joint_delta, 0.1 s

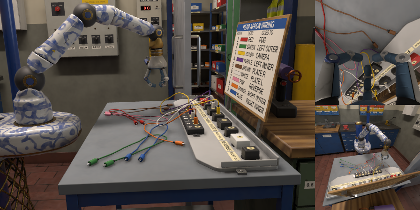R joints -20 38 5 72 -3 68 21, 575 224 971, 3 3 -100, 100 7 4, 24, tips 0 -20 133, 18 10 133, -17 10 132. Torso joints 493. Base. Camera 520 -1176 1203, 3 97 -22, 100 -4 -3

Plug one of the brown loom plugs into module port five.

R481577505421485530479501t500500500i499500500m500500500 B500500500
